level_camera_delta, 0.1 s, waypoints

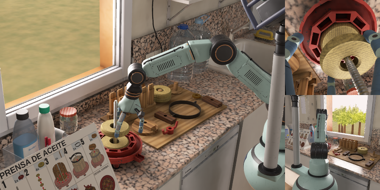R -39 923 1515, -17 99 -1, -98 -17 -5, 127, tips 0 -69 150, 65 33 148, -64 33 148. Base. Camera 1060, 2 45 89, 100 -4 0

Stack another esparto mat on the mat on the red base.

R500537500500500501486t500500500i489498502m511498502 B500500500
